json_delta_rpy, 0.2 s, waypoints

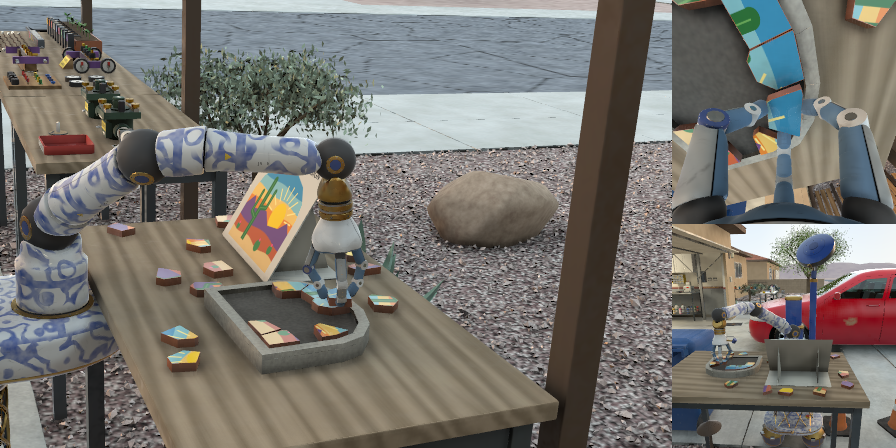R 510 -385 80, 9 0 -100, 70 -71 6, 38, tips 0 -27 146, 25 14 146, -21 12 145. Base. Camera -161 -1830 709, 40 87 -30, 92 -40 6

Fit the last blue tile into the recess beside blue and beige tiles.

{"arm": {"position": {"x": 8.8, "y": -7.0, "z": -6.3}, "rotation": {"roll": -0.4, "pitch": -0.5, "yaw": 0.1}, "grip": 0.16, "thumb": {"thumb_x": 0.0, "thumb_y": 16.6, "thumb_z": -6.5}, "index": {"index_x": -20.1, "index_y": -14.7, "index_z": -10.0}, "middle": {"middle_x": 16.1, "middle_y": -10.7, "middle_z": -8.0}}, "base": {"forward": 0.0, "left": 0.5, "turn_left": 0.0}}
